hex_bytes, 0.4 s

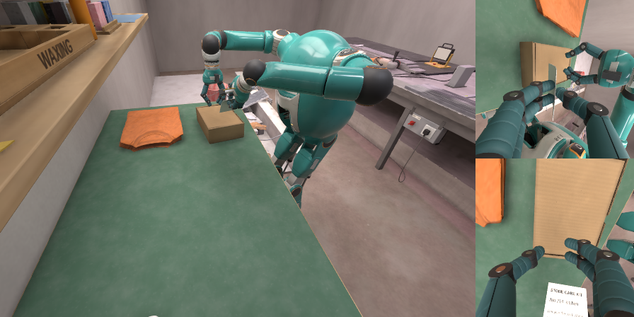R -101 411 940, 1 100 0, 85 0 53, 30, tips 0 -24 146, 12 23 147, -12 23 146. L -19 346 813, -31 65 70, -26 -76 59, 0, tips 0 9 145, 12 -8 146, -12 -7 145. Base. Camera 585, 1 62 79, 100 -1 0

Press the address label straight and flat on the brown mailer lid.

800800800800800800C22800800800800800800800800800800800800800800800FFA8008008008008008008008008007F57977F7
